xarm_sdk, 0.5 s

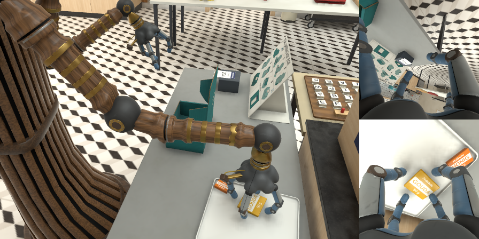R 747 -370 30, 0 0 -100, 57 82 0, 95, tips 0 -58 179, 57 0 179, 0 57 178, -57 0 179. L 447 420 212, 55 5 -83, -83 13 -54, 61, tips 0 41 179, 146 0 157, 0 -40 179, -146 0 158. Base. Camera 485 -975 841, 3 80 -60, 100 -4 0
right.set_servo_cartesian([746.7, -370.2, 30.1, -179.9, 0.1, 145.2])
right.set_gripper_position(414)
right.move_thumb(0.0, -57.7, 178.7)
right.move_index(57.3, -0.2, 179.3)
right.move_middle(0.3, 57.2, 178.3)
right.move_ring(-57.4, -0.2, 178.5)
left.set_servo_cartesian([446.5, 419.9, 212.2, -146.8, 6.7, -94.8])
left.set_gripper_position(266)
left.move_thumb(0.0, 40.7, 178.9)
left.move_index(146.4, 0.2, 157.1)
left.move_middle(0.2, -40.2, 179.1)
left.move_ring(-145.5, -0.1, 157.8)
base.move(0.0, 0.0, 0.0)

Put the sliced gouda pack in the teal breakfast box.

right.set_servo_cartesian([750.1, -365.2, 24.1, -179.8, 0.1, 145.2])
right.set_gripper_position(416)
right.move_thumb(0.0, -57.9, 178.7)
right.move_index(57.3, -0.2, 179.4)
right.move_middle(0.3, 57.3, 178.4)
right.move_ring(-57.8, -0.2, 178.5)
left.set_servo_cartesian([447.0, 420.1, 211.9, -146.8, 6.6, -94.8])
left.move_thumb(0.0, 40.6, 179.0)
left.move_index(147.0, 0.2, 156.8)
left.move_middle(0.3, -40.6, 179.2)
left.move_ring(-145.5, 0.0, 157.8)
